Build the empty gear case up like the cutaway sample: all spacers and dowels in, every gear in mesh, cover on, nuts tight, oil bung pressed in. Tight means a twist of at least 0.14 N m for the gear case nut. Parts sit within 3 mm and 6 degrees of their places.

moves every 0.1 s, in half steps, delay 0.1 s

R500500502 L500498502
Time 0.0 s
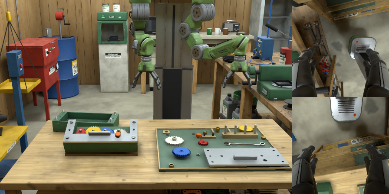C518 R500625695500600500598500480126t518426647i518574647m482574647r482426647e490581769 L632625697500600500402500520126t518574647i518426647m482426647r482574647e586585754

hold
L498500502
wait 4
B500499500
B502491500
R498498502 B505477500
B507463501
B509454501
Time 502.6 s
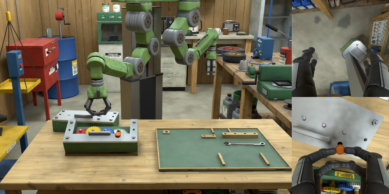C518 R445634598500600499597500524015t517484631i518516631m482505626r482494626e483589663 L610627791500600500490500401126t518574647i518426647m482426647r482574647e560592740

R500522502
R500522502
R500516500
R500514500
R500514502
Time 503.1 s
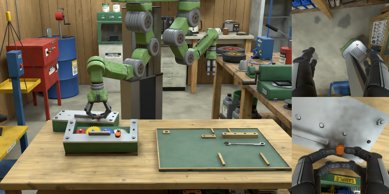C518 R445638598500600499597500524015t517484631i518516631m482505626r482494626e483591663 L610627791500600500490500401126t518574647i518426647m482426647r482574647e560592740

R500518500
R500522500
R500528502
R500532502
R500532502
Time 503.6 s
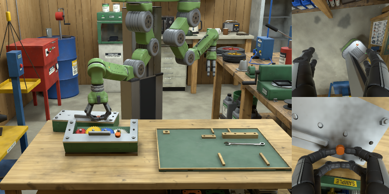C518 R444640598499600499597501524016t517485629i518516630m482505626r482494626e483592663 L611628792500600500490500401126t518574647i518426647m482426647r482574647e560592740

R502536500
R502534500
Rt501518490i500470482
R502524500
R502514500
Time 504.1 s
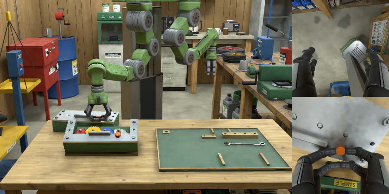C518 R444641599499600499597501524016t518484628i518517628m482505626r482494626e483593663 L611628792500600500490500401126t518574647i518426647m482426647r482574647e560592740

R502506500
R502500500
R502498500
Rt499519488
R500500500500500500500
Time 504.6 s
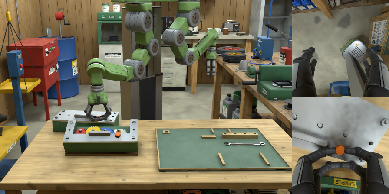C518 R445640599500600500597500524016t518484630i518516630m482505626r482494626e483592663 L610627791500600500490500401126t518574647i518426647m482426647r482574647e560592740

hold
hold
R502498498t502519487i500471479
R502496498
hold
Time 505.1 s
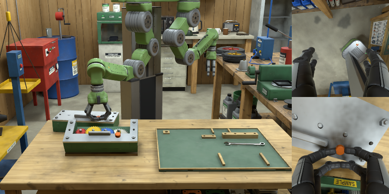C518 R445640599500600500597500524016t518484630i518516630m482505626r482494626e483592663 L610627791500600500490500401126t518574647i518426647m482426647r482574647e560592740

hold
hold
R500496502t499510494i500483491m500491494r500510494
R500494502t499500500i500499500m500499500r500501500
Rt500499500i500501500m500501500r500499500
Rt500498500i500501500m500501500r500498500
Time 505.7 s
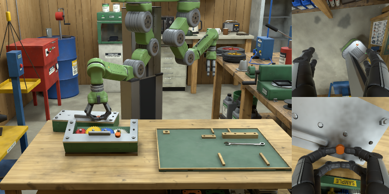C518 R445640598500600500597500524018t519483631i518517631m482506627r482493627e483592663 L610627791500600500490500401126t518574647i518426647m482426647r482574647e560592740

Rt500498499i500501499m500502499r500498499
R500496500t500497500i500502499m500502500r500498500
R500478500t500493500i500508499m500513502r500488502
R498458498t499500500i500501500m500508503r500493503
R493440489t499496500i500505500m500512503r500489503
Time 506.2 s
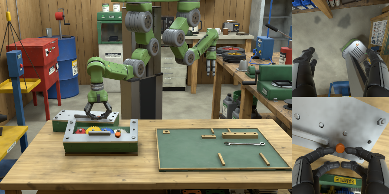C518 R445637598500600500597500524026t519479631i518520631m482510627r482489627e483591663 L610627791500600500490500401126t518574647i518426647m482426647r482574647e560592740

R486426479t500492500i500508500m500513502r500487502
R484420471t500487504i500514505m500517505r500483505
R482422469t500487509i500514508m500517509r500484509
R484436475t500492506r500489507
R491456483t500497503i500504503
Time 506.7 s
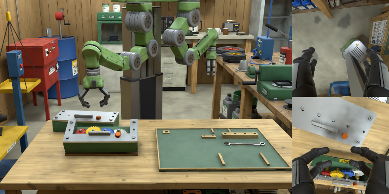C518 R441616592500600500597500524057t519463637i518536637m482535636r482465637e478577654 L610627791500600500490500401126t518574647i518426647m482426647r482574647e560592740

R495476492
hold
hold
hold
R507522511t500502498i500497496m500497496r500503496
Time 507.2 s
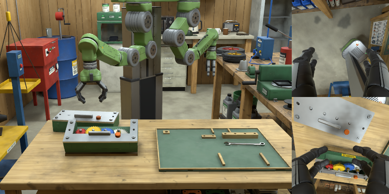C518 R440612590500600500597500524060t519462639i518538638m482538639r482462638e477574652 L610627791500600500490500401126t518574647i518426647m482426647r482574647e560592740

R512548521t500509492i500491492m500491492r500508492
R516570531t500511493i500488493m500488493r500512493
R521578534i500489496m500490496r500510496
R518570531i500497499m500498499r500502499
R512552521t500502500i500497500m500497500r500503500
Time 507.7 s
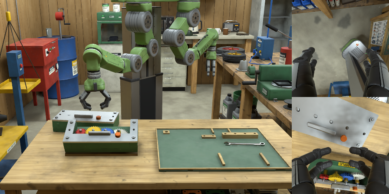C518 R444628597500600500597500524036t519473631i518526631m482526631r482474631e482587661 L610627791500600500490500401126t518574647i518426647m482426647r482574647e560592740

R507526511t500503500i500498500m500498500
R502508504t500498502i500490497m500490497r500510497
Rt500502500i500499500m500499500r500501500
Rm500501500
R500500502t500502498
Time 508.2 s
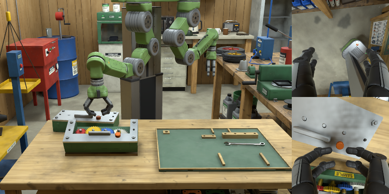C518 R445633598500600500597500524030t519474632i518520630m482520630r482480629e483590663 L610627791500600500490500401126t518574647i518426647m482426647r482574647e560592740

R500512502
R500524502
R498526502
R498522502
R500516502
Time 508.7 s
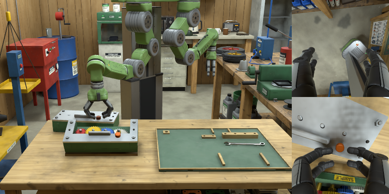C518 R445637599500600500597500524031t519476630i518523631m482523630r482477631e483592663 L610627791500600500490500401126t518574647i518426647m482426647r482574647e560592740

R500512502
hold
hold
hold
Rt500506500i500495500m500495500r500505500
R500500500
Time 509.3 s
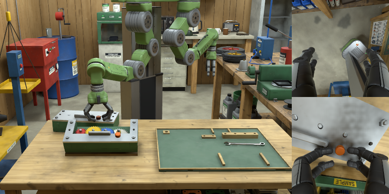C518 R445640599500600500597500524031t519476630i518523631m482523630r482477631e483593663 L610627791500600500490500401126t518574647i518426647m482426647r482574647e560592740

Ri500495500m500495500r500505500
Rt500502500i500495500m500495500r500505500
Rt500502500i500495500m500495500r500505500
Rt500497500i500499500m500495500r500505500
Rm500495500r500505500
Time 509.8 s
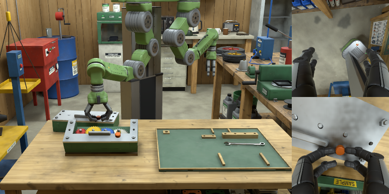C518 R445640599500600500597500524019t519482630i518517631m482516630r482484631e483593663 L610627791500600500490500401126t518574647i518426647m482426647r482574647e560592740

Rm500495500r500505500
Rm500495500r500505500
Rm500495500r500505500
Rm500495500r500505500
Rt500503500i500499499m500498500r500502500
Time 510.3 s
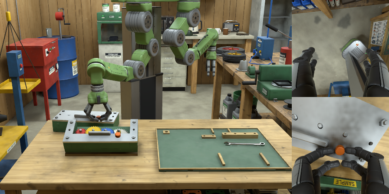C518 R445640599500600500597500524022t519479630i518517631m482508631r482492631e483593663 L610627791500600500490500401126t518574647i518426647m482426647r482574647e560592740

Rt500505499i500496498m500498498r500502498
hold
Rt500504499i500495498m500497498r500503498
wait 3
R500496502
R500494502
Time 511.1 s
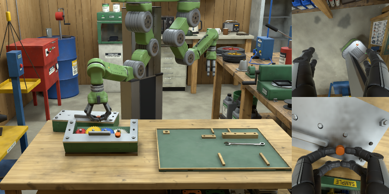C518 R445640599500600500597500524018t519483630i518517631m482506630r482493630e483593663 L610627791500600500490500401126t518574647i518426647m482426647r482574647e560592740

hold
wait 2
Rt500501500i500497499m500499500r500501500
R500494500t500500499i500499500m500499500r500501500
Rt500499500i500501500m500501500r500499500
Rt500498499i500502499m500502499r500498499
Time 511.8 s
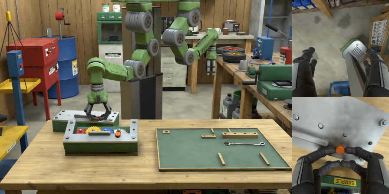C518 R444639599500600500597500524020t519482631i518518632m482507630r482493630e483593663 L610627791500600500490500401126t518574647i518426647m482426647r482574647e560592740

Rt500497500i500502499m500503499r500497499
R500496502t500497500i500503500m500503500r500497500
R500478500t500493500i500508500m500513501r500487501
R500458498t500501500i500501500m500508501r500492501
R493440491t500497500i500505499m500511500r500489500
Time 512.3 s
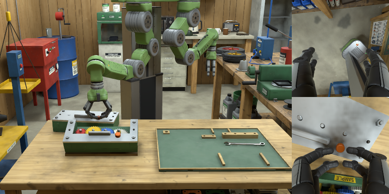C518 R444634598500600499597500524031t519477631i518523631m482517630r482483630e483590663 L610627791500600500490500401126t518574647i518426647m482426647r482574647e560592740

R488426479t500493500i500508499m500512500r500488500
R484420471t500487505i500514507m500516504r500484504
R482424469t500486509i500514511m500516508r500484508
R484438475t500492506i500508507
R489456483t500497503i500502501m500505504r500495504
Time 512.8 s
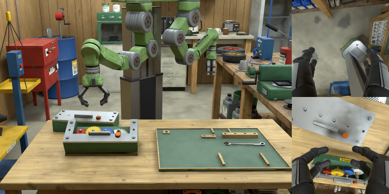C518 R440615591500600500597500524061t519462638i518539640m482537637r482463637e478577654 L610627791500600500490500401126t518574647i518426647m482426647r482574647e560592740

R495476492
hold
R500498500
hold
hold
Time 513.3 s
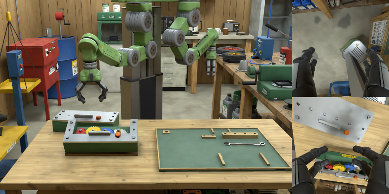C518 R439612590500600500597500524060t519462639i518538638m482538638r482462639e477575652 L610627791500600500490500401126t518574647i518426647m482426647r482574647e560592740

hold
hold
hold
hold
hold
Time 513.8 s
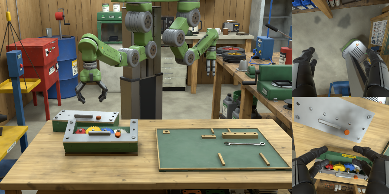C518 R439612590500600500597500524060t519462639i518538638m482538638r482462639e477575652 L610627791500600500490500401126t518574647i518426647m482426647r482574647e560592740

hold
hold
hold
hold
hold
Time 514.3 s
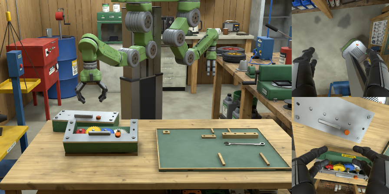C518 R439612590500600500597500524060t519462639i518538638m482538638r482462639e477575652 L610627791500600500490500401126t518574647i518426647m482426647r482574647e560592740

done
